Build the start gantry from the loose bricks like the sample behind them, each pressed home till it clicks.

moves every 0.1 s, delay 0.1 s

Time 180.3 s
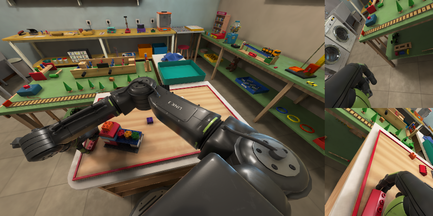C545 R423613310499600499501501600063t515508624i523587625m507586625r490540566l478539560e489553322 L350587284503600497570496428033t515486610i515420611m506456574r490459566l478460559e387511199 E464545

Rt500499500i500495500m500501500
Rt501513500i500495500m500495500r500500499l501500499
Rt502527497i499490499m499489498r500500497l501500497
Rt503538492i499484498m499483496
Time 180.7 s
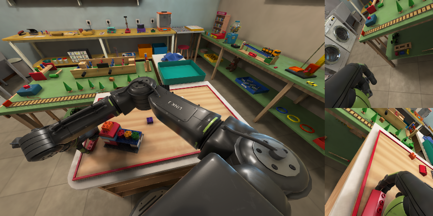C545 R423612310499600499501501600061t515508624i524583626m506584625r490540566l478539560e489553322 L350587284503600497570496428033t515486610i515420611m506456574r490459566l478460559e387511199 E464545

Rt502535492r500500497l501501497
Rt502535492i499481498m500482496r500500497l501501497
R501498500
R501491500r500500497l500500498
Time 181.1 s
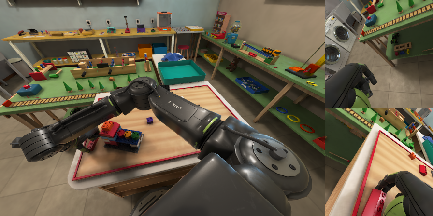C545 R423612310499600499501501600057t515511624i523584625m506584625r490540562l479540556e489553322 L350587284503600497570496428033t515486610i515420611m506456574r490459566l478460559e387512199 E464545

R501481500r500501497l500500498
R502464500
R503449501500499499500r500501497l500501498
R509441508500494500500e514455507
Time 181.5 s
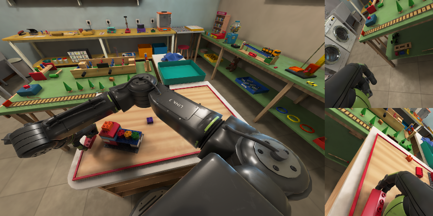C545 R423604310499600499501501600057t515511625i524584625m506584625r490541559l479540553e489549323 L350587284503600497570496428033t515486610i515420611m506456574r490459566l478460559e387511199 E464545

R518443517500488500500e530442514
R532455530500482500500r500501499l500501499e549455526
R542470540499478500500e565478535
R548482546499476500500e575495536
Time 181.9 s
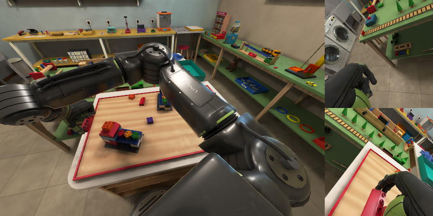C545 R430582317499600500484500599057t515511625i524584625m506584625r490541557l478541552e502530330 L350587285503600497570496428033t515486610i515420611m506456574r490459566l478460559e387512199 E464545

R549488548499475500500e580507531
R549493547500475500500e581517523
R550496547500475499500
R550498548500474499500
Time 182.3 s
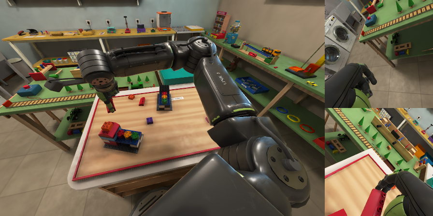C545 R450576337499600499449501586057t515511625i524584625m506584625r490542556l478541551e536531342 L350587284503600497570496428033t515486610i515420611m506456574r490459566l478460559e386512199 E464545

R550499548500474500500
R551500548500475500500
R551501548500475500500
R550503548500474500500e538512488
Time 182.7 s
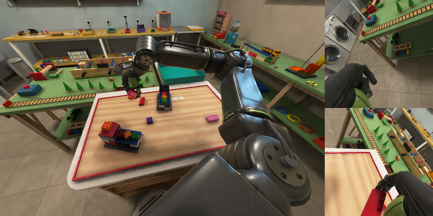C545 R472576357500600499421501561057t515511625i524584625m506584625r490542556l478541551e567541341 L350587284503600497570496428033t515486610i515420611m506456574r490459566l478460559e386512199 E464545

R549504547500474500500
R546506544500475500500
R542510540501477499500
R536513534501480499500
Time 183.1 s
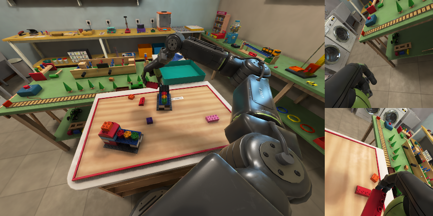C545 R493578377500600498404500529057t515511625i524584625m506584625r490542556l478541551e579546337 L349587284503600497570496428033t515486610i515420611m506456574r490459566l478460559e386512199 E464545

R529516527501483500500
R519518517501488500500
R511518510501492500500
R506515504
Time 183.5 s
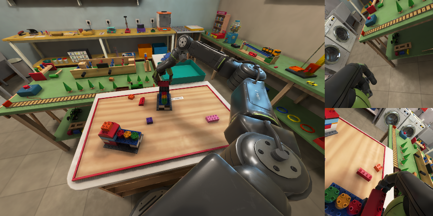C545 R505585390500600499400500505057t515511625i524584625m506584625r490542556l478541551e578550337 L350587284503600497570496428033t515486610i515420611m506456574r490459566l478460559e386512199 E464545

R502510500500498499500
hold
R500500499
hold
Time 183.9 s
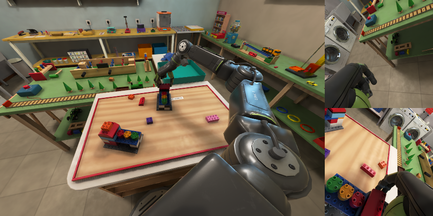C545 R507590391501600499400501500057t515511625i524584625m506584625r490542556l478541551e577552338 L350587284503600497570496428033t515486610i515420611m506456574r490459566l478460559e386512199 E464545

hold
hold
hold
R499499498
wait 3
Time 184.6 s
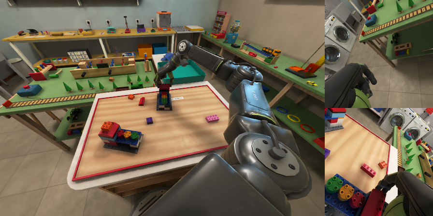C545 R507590391501600499400501500057t515511625i524584625m506584625r490542556l478541551e577552338 L350587284503600497570496428033t515486610i515420611m506456574r490459566l478460559e386512199 E464545

R499501500501501501500
R499504501502501502500
R500504500
R501502499e501498500
R500503499
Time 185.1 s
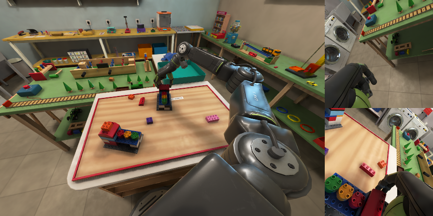C545 R506592391500600501400500501057t515511625i524584625m506584625r490542556l478541551e578553337 L350587284503600497570496428033t515486610i515420611m506456574r490459566l478460559e386512199 E464545

R500506499
hold
hold
hold
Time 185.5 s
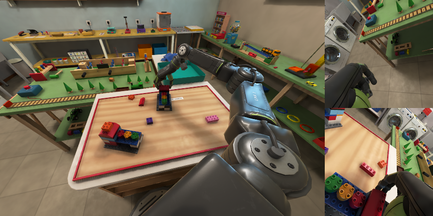C545 R506593392499600502400499502057t514511624i524583625m506584625r490542556l478541551e578553338 L350588284503600497570496428033t515486610i515420611m506456574r490459566l478460559e386512199 E464545

R501501500
R501498499
R501498499
R501498499500500501500
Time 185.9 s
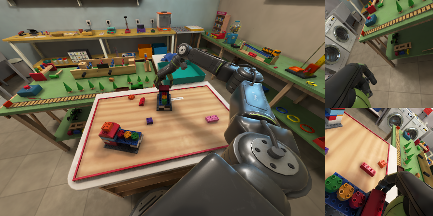C545 R506593391500600501400500501057t515511624i524583625m506583625r490542556l478541551e578553337 L349588284503600497570496428033t515486610i515420611m506456574r490459566l478460559e386512199 E464545

hold
R501500499
R500503499
R500506499
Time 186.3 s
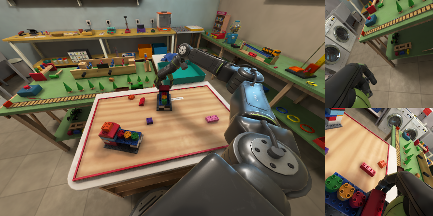C545 R506593391499600501400499501057t515511624i524583625m506583625r490542556l478541551e578553337 L350588284503600497570496428033t515486610i515420611m506456574r490459566l478460559e386512199 E464545

hold
Rt504536492r500501499
R500505499
hold
R500506499t504541489i498479497m499480495
R501512498t505545486i498477496m499478494
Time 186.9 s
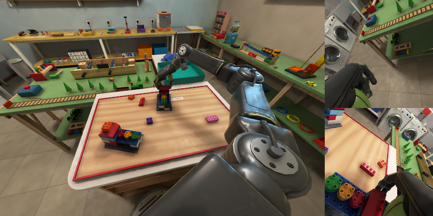C545 R506593392499600501400499502057t515511624i524583625m506583625r490543556l478541551e578553337 L349588284503600497570496428033t515486610i515420611m506456574r490459566l478460559e385512199 E464545

R502518497499499499500t505546486i498476496m499477494
R503521497498499498500
R504524497t505546486
R504524497498500497500
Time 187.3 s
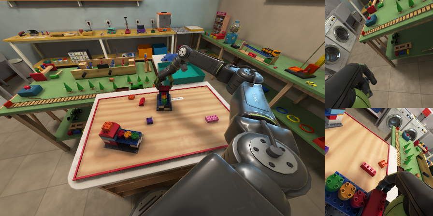C545 R506595392498600502400498501057t514511624i523583625m505583625r490543556l478541551e578554338 L349588285503600497570496428033t515486610i515420611m506456574r490459566l478460559e386512200 E464545

hold
hold
R502511499498499499500t504536492i500482498m500483497
R500500500499499500500t501513499i500494500m500494499
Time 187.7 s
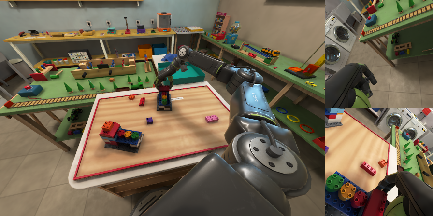C545 R506595392499600502400499502057t513511624i522583625m505583624r490543556l478541551e579554338 L349588285503600497570496428033t515486610i515420611m506456574r490459566l478460559e386512200 E464545

R500498501t500499500i500501500m500501500
R500498500t499497500i499503500m500503500
R501492499t499496500i499505500m500505500
R499483498500502500500t500485499i500515500m500515500r500498504l500500503
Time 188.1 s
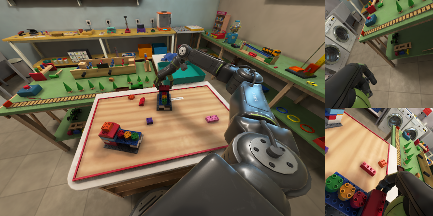C545 R506594391499600501400499501062t514508624i523585625m505585625r490543556l478541551e578554337 L349588284503600497570496428033t515486610i515420611m506456574r490459566l478460559e386512199 E464545

R493475496500512500500t501488500i501512500m501512500r500499503l500499503e504488498 Le501500500
R485473494500523500500t502493500i501505500m501505500r500498507l501498506
R477482492500531500500t501500501i501498500r500499504l500499503
R471495490500536500500l500500503
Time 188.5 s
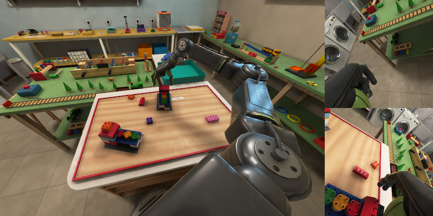C545 R503585390499600501402499519087t514496624i523598626m506597625r490541560l478540554e580549336 L350588284503600497570496428033t515486610i515420611m506456574r490459566l478460559e386511199 E464545

R468505490500538500500t500502500r500500502l500500502
R467509490500539500500t501501500
R468512490500539500500r500500502
R469514490500539501500r500500502l501500501e465493512
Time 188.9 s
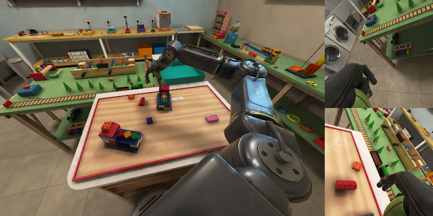C545 R490586387500600500426500567082t515498624i523595626m506596625r490540564l478540558e576547338 L350588284503600497570496428033t515486610i515420611m506456574r490459566l478460559e386511199 E464545

R471515490500537501500e460497512
R474516491501534501500e456501511
R478519493500530501500r500500501l500499501e459503508
R482521494500526501500
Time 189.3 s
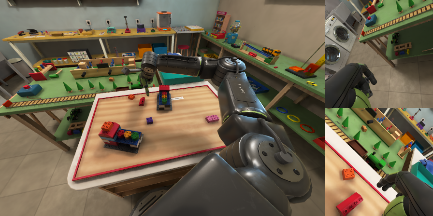C545 R477593383499600500471500596083t515498624i523595626m506596625r490540565l479540559e560546343 L350588284503600497570496428033t515486610i515420611m506456574r490459566l478460559e386511199 E464545

R489522495500520500500
R494519497500515500500
R498514499500509500500
R500509500
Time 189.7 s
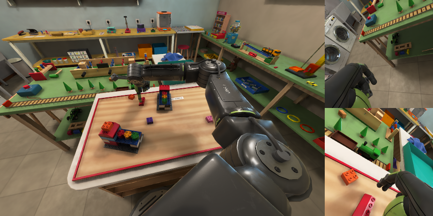C545 R471602381499600500502500600083t515498624i523595626m506596625r490540566l479539560e548549345 L350588284503600497570496428033t515486610i515420611m506456574r490459566l478460559e386511199 E464545

R501504500500501500500
hold
R501499499
hold
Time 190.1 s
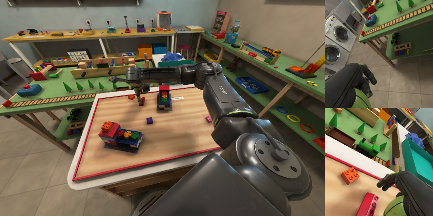C545 R471605381499600500506500600083t515498624i523595626m506596625r490540566l479539560e546550345 L350587284503600497570496428033t515486610i515420611m506456574r490459566l478460559e386511199 E464545

hold
hold
R502499500
hold
R502499500
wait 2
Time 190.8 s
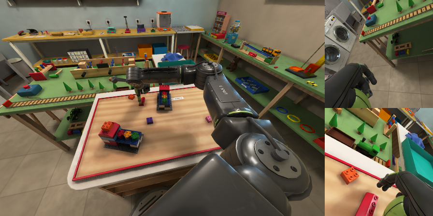C545 R471605381499600500505500600083t515498624i523595626m506596625r490540566l479539560e547550345 L350588284503600497570496428033t515486610i515420611m506456574r490459566l478460559e386511199 E464545

hold
R500510500t500505500i500496500m500495500
R499520501
R499519501500499500500t500505500i500496500m500495500
R500511500t500505500i500496500m500495500
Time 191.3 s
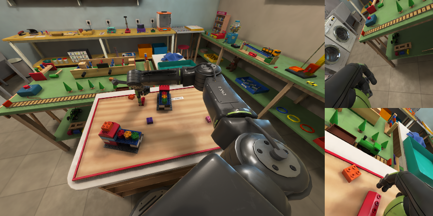C545 R471609382499600500505500600076t515501624i523592626m506592625r490540566l479539560e546552345 L350587284503600497570496428033t515486610i515420611m506456574r490459566l478460559e386511199 E464545

R501504499t500505500i500496500m500495500
Ri500496500m500495500
Rt500504500i500496500m500495500
Rt500504500i500496500m500495500
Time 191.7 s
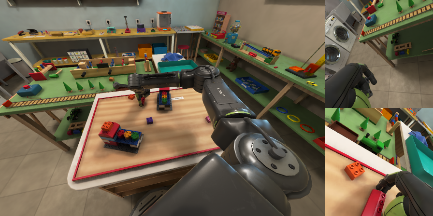C545 R471613382499600500505500600065t515507624i523588626m506586625r490540566l479539560e546554345 L350587284503600497570496428033t515486610i515420611m506456574r490459566l478460559e386511199 E464545

Rt500504500i500496500m500495500
Rt500499500i500496500m500501500
Rt500505500i500498500m500498500
Rt501520498i500493499m500491498r500500498l500501498
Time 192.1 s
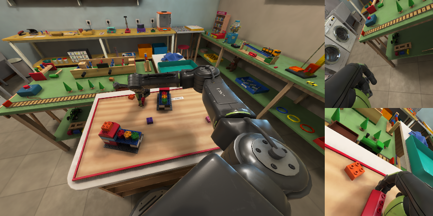C545 R471613382499600500505500600062t515507624i523583626m506584625r490540566l479539560e546554345 L350587284503600497570496428033t515486610i515420611m506456574r490459566l478460559e386511199 E464545

Rt502533495i499487499m500485497r500500497l501500497
Rt502536493i499483498m500483496l501500497
R501498499t502536492i499481498m499481496r500500497l501501497
R501492499r500500497l501500497e499493501
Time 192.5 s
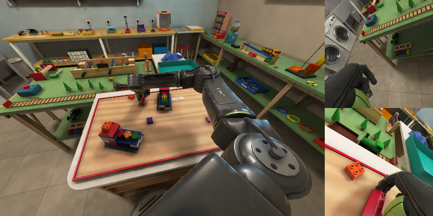C545 R471613382499600500505500600058t515510624i524583625m507583625r491540563l479539557e546554345 L350588284503600497570496428033t515486610i515420611m506456574r490459566l478460559e386511199 E464545

R501482500500501501500l500500498
R502466501500507500500r499500497l500500498
R506453502500515500500
R515449506500525500500r500501497l500501498
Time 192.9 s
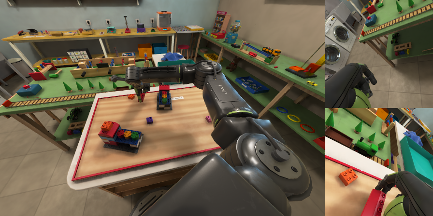C545 R471602382499600500512500599057t515511624i524583625m506583625r490540560l479540554e545549345 L350587284503600497570496428033t515486610i515420611m506456574r490459566l478460559e386511199 E464545

R525453511500534500500e489478498
R533464515499538500500e491482498
R536475517499539499500r499501499l500501499e490481497
R538484518499540499500e491476495
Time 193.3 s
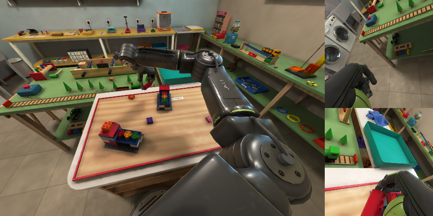C545 R482585387498600499558501581057t515511624i524583625m506583625r491541557l479540552e542541344 L350587284503600497570496428033t515486610i515420611m506456574r490459566l478460559e386511199 E464545

R538488518500540499500e490473493
R537493517501538500500r500501499l500501499e488480495
R534497516501535500500e487492497
R530504514500530500500e488504500
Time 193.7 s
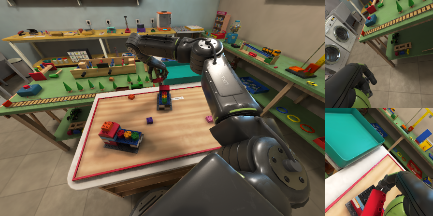C545 R498581395498600500593502536057t515511624i524583625m506583625r490542557l478542551e538532342 L350587284503600497570496428033t515486610i515420611m506456574r490459566l478460559e386511199 E464545

R524511511500525500500e489511501
R516517507500518499500
R509519503500512499500
R503515500
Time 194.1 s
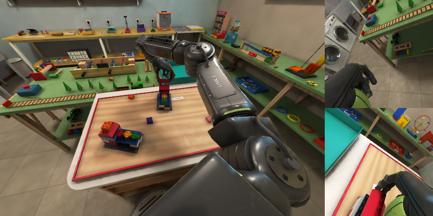C545 R507587399499600500600501503057t515511624i524583625m506583625r490542556l478542551e534535342 L350587284503600497570496428033t515486610i515420611m506456574r490459566l478460559e386511199 E464545

R501509499
R501504499
hold
hold
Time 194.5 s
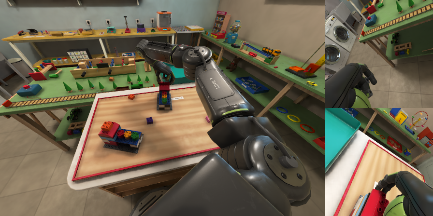C545 R507590399499600500600501500057t515511624i524583625m506583625r490542556l478542551e533538343 L350587284503600497570496428033t515486610i515420611m506456574r490459566l478460559e386511199 E464545

hold
R500501498
R499504497
R500504498
R501503499
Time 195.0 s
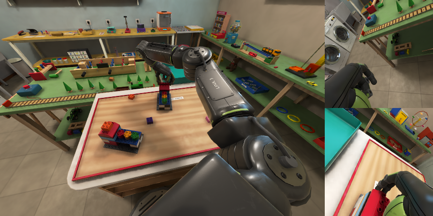C545 R507592399499600500600501500057t515511624i524583625m506583625r490542556l478542551e533538343 L350587284503600497570496428033t515486610i515420611m506456574r490459566l478460559e386511199 E464545

R501504499
R500506499
hold
R500504499500499500500
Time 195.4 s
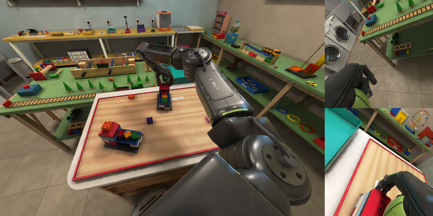C545 R507593399499600500600501500057t515511624i524583625m506583625r490542556l478542551e533539343 L350587284503600497570496428033t515486610i515420611m506456574r490459566l478460559e386511199 E464545

hold
hold
R500510499t503541489i498478496m500478494r500501500
R500516499t504545487i498476496m500476494
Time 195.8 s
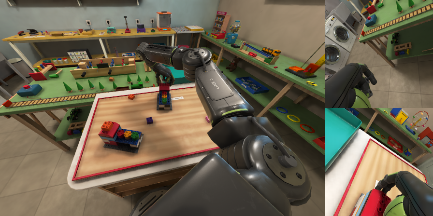C545 R507593399499600501600501500057t516511624i524583625m506583625r490542556l478542551e533539343 L350587284503600497570496428033t515486610i515420611m506456574r490459566l478460559e386511199 E464545

R500520499499499500500t503546486
R500521499498499500500t503546486m499476494
R500521499
R500521499
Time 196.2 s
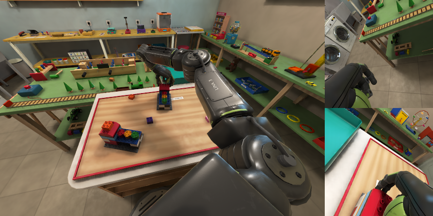C545 R507594400499600502600501500057t516511624i524583625m507582625r490543556l478542551e533540345 L350587285503600497570496428033t515486610i515420611m506456574r490459566l478460559e386512201 E464545

hold
hold
R500509500t501525496i499488499m499488498
R500499500499500500500t500501500i500500501m500499500
R500498500t500498500i500502500m500502500
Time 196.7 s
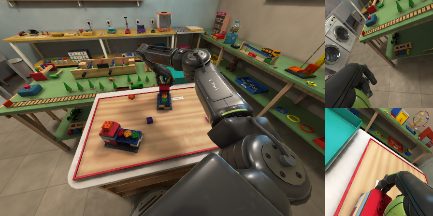C545 R507594400499600501600501501058t516510624i524583625m507583625r490543556l478542551e533540344 L350587285503600497570496428033t515486610i515420611m506456574r490459566l478460559e386511200 E464545

R500497499t500496500i500504500m500503500
R501490498t500490499i500510499m500510500r500499502l500499501
R500481498500498501500t500491500i500510500m500511500r500500504l501498505
R494474498500486501500t499496500i500503500m500505500r500499504l500499503e504482498
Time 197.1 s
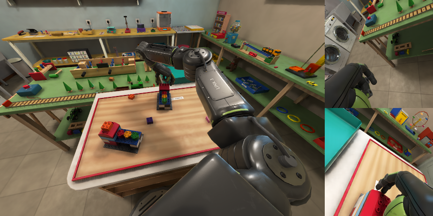C545 R507591399499600501600501501073t516503624i524591625m507590625r490542557l478542551e534539343 L350587284503600497570496428033t515486610i515420611m506456574r490459566l478460559e386511199 E464545

R486473498500473500500m500499500l501498506e508478497
R478482496500465499500t500503500r500497504e510483497
R473493496500461500500r500498504e510490499
R471501496500459500500r500499504l500500502e512494499
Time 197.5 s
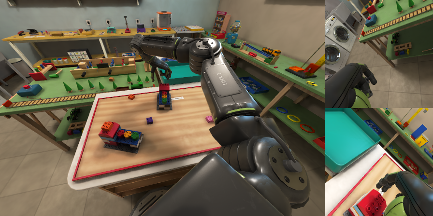C545 R499583398499600500591501541075t515502624i524592625m507592625r490540562l479539558e537531342 L350587284503600497570496428033t515486610i515420611m506456574r490459566l478460559e386511199 E464545

R470503496500458500500r500500502
R471506496500458500500r500500502
R470508496500459501500
R471510496500459501500e512503501
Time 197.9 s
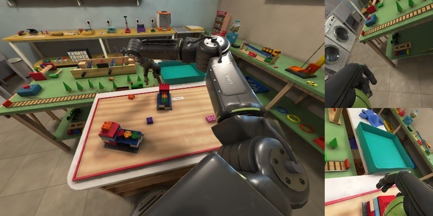C545 R486585396500600500549500587074t515502624i524592625m507592625r490540566l478539559e543530342 L350587284503600497570496428033t515486610i515420611m506456574r490459566l478460559e386511199 E464545

R471510496500459501500
R471510496500459500500
R471512496500458500500
R471512496500458501500
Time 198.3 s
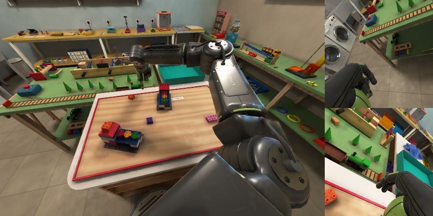C545 R472589395500600500489500599074t515503624i524592625m507592625r490540566l478539559e547533343 L350587284503600497570496428033t515486610i515420611m506456574r490459566l478460559e386511199 E464545

R472513496500459501500e499514503
R473514497500461501500e493515503
R475514497499464501500e488518503
R478514497499468501500e487520502
